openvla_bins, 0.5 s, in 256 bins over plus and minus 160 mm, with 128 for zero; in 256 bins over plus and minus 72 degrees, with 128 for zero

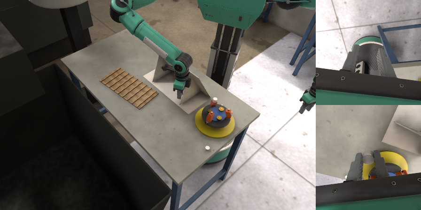R 113 -53 1307, 1 65 76, 34 -72 61, 22. L 746 24 1307, 1 65 76, -92 30 -25, 35. Base. Camera 2023, -1 -65 -76

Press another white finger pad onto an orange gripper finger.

215 146 95 128 128 128 0 128 128 128 128 128 128 82 128 128 128
